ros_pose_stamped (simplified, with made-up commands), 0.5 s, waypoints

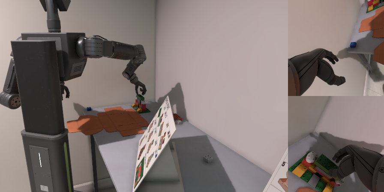R 616 -284 124, 1 0 -100, 60 -80 1, 26, tips 13 19 104, 20 58 105, 5 58 105, -8 34 54, -18 33 49. L 341 199 133, 0 0 -100, -100 0 0, 49, tips 13 -8 104, 20 -70 106, 5 -70 105, -8 -34 55, -18 -33 50. Base. Camera -952 -772 570, 92 27 -27, 28 -96 0
right_pose: {position: {x: 0.6164, y: -0.2842, z: 0.1240}, orientation: {x: 0.949, y: 0.315, z: 0.007, w: 0.002}}
right_gripper: {position: 0.0264}
right_thumb: {thumb_x: 0.0125, thumb_y: 0.0191, thumb_z: 0.1045}
right_index: {index_x: 0.0197, index_y: 0.0580, index_z: 0.1055}
right_middle: {middle_x: 0.0051, middle_y: 0.0582, middle_z: 0.1053}
right_ring: {ring_x: -0.0084, ring_y: 0.0339, ring_z: 0.0538}
right_little: {little_x: -0.0182, little_y: 0.0326, little_z: 0.0486}
left_pose: {position: {x: 0.3413, y: 0.1986, z: 0.1332}, orientation: {x: 0.708, y: -0.706, z: -0.001, w: 0.000}}
left_gripper: {position: 0.0487}
left_thumb: {thumb_x: 0.0127, thumb_y: -0.0084, thumb_z: 0.1044}
left_index: {index_x: 0.0204, index_y: -0.0697, index_z: 0.1058}
left_middle: {middle_x: 0.0053, middle_y: -0.0697, middle_z: 0.1051}
left_ring: {ring_x: -0.0085, ring_y: -0.0335, ring_z: 0.0552}
left_little: {little_x: -0.0177, little_y: -0.0326, little_z: 0.0503}
base: {forward: 0.0000, left: 0.0000, turn_left: 0.000}

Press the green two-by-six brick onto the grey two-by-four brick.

right_pose: {position: {x: 0.6161, y: -0.2845, z: 0.1287}, orientation: {x: 0.949, y: 0.315, z: 0.001, w: 0.000}}
right_gripper: {position: 0.0104}
right_thumb: {thumb_x: 0.0127, thumb_y: 0.0267, thumb_z: 0.1045}
right_index: {index_x: 0.0197, index_y: 0.0475, index_z: 0.1055}
right_middle: {middle_x: 0.0050, middle_y: 0.0491, middle_z: 0.1054}
right_ring: {ring_x: -0.0085, ring_y: 0.0340, ring_z: 0.0551}
right_little: {little_x: -0.0181, little_y: 0.0327, little_z: 0.0497}
left_pose: {position: {x: 0.3417, y: 0.1988, z: 0.1329}, orientation: {x: 0.708, y: -0.706, z: -0.001, w: 0.000}}
left_gripper: {position: 0.0491}
left_thumb: {thumb_x: 0.0127, thumb_y: -0.0085, thumb_z: 0.1044}
left_index: {index_x: 0.0195, index_y: -0.0699, index_z: 0.1057}
left_middle: {middle_x: 0.0056, middle_y: -0.0699, middle_z: 0.1051}
left_little: {little_x: -0.0177, little_y: -0.0329, little_z: 0.0499}
base: {forward: -0.0002, left: -0.0002, turn_left: 0.000}
